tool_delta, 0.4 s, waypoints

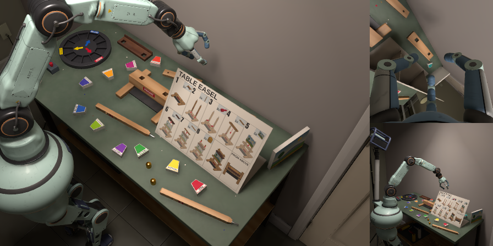R 53 1003 1027, 52 84 15, 84 -48 -25, 61, tips 0 -38 147, 33 19 147, -33 19 147. Base. Camera 1304, 0 81 58, 100 0 0

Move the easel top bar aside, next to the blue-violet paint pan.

R534434562519499451501t500500500i501500500m499501500 B500500500
